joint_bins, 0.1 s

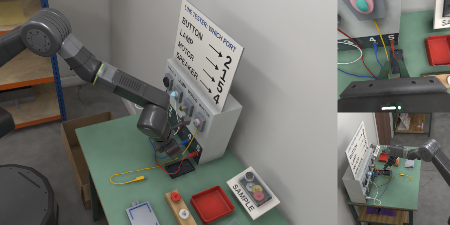R joints 67 67 43 24 45 -47, 376 -724 853, 44 -28 -85, -55 -84 0, 26. Torso joints 449. Base. Camera -249 -947 1635, 67 31 -67, 51 -85 13

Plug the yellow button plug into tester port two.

131 122 142 130 122 123 60 128 128 128 128
